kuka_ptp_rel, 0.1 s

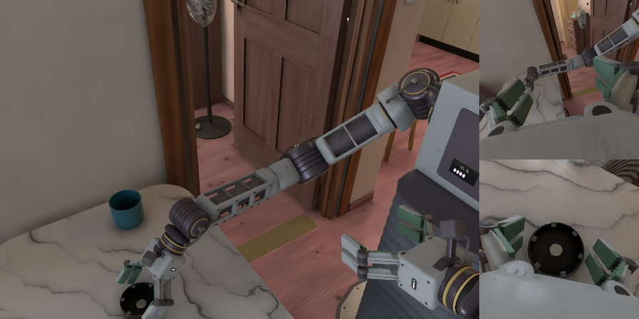R joints 48 20 -30 61 -147 54 3, 865 -248 34, 69 15 -71, 21 -98 0, 112. L joints 36 26 -12 116 -79 79 -31, 501 45 362, 1 -97 -23, -100 -2 3, 112. Torso joints 244. Camera 913 338 850, -38 -70 -60, -88 47 1

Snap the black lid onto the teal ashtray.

R: PTP_REL {A1 0.00, A2 -0.01, A3 0.00, A4 -0.07, A5 0.04, A6 -0.04, A7 -0.06}
R: GRIP(71.9)
